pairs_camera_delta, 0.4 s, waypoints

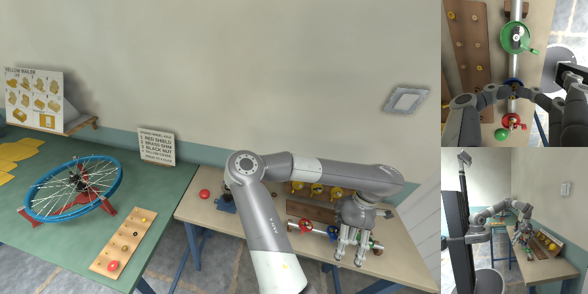R 455 319 668, -1 81 58, -28 56 -78, 6, tips 0 -17 158, 30 101 174, 0 12 160, -30 100 173. Base. Camera 735, 0 -78 -62

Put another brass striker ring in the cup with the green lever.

position x=+25 y=-22 z=-5 rotation rx=-0.2 ry=-7.1 rz=-5.7 grip=+7 thumb thumb_x=+0 thumb_y=-3 thumb_z=+0 index index_x=+0 index_y=+19 index_z=-13 middle middle_x=+0 middle_y=+4 middle_z=+0 ring ring_x=+0 ring_y=+22 ring_z=-14 | base forward=+0 left=+0 turn_left=+0.1
